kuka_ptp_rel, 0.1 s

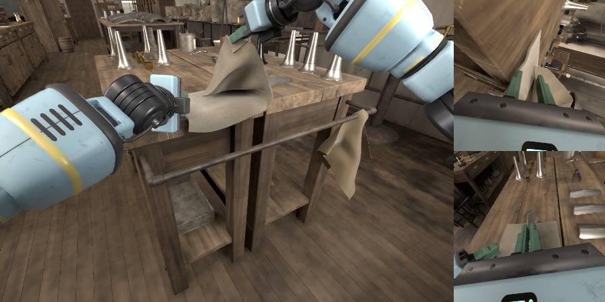R joints 144 50 -73 74 -102 57 12, 775 -355 1020, 87 21 -45, 24 -97 3, 4. L joints 133 -9 -83 50 -130 34 129, 770 -198 881, 73 -59 -34, 26 -22 94, 30. Torso joints 169. Camera 268 -43 1079, 73 -41 -55, -49 -87 0

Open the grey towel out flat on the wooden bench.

R: GRIP(3.4)
L: PTP_REL {A1 -0.18, A2 1.05, A3 0.14, A4 0.72, A5 0.38, A6 -0.13, A7 -0.62}
L: GRIP(29.8)
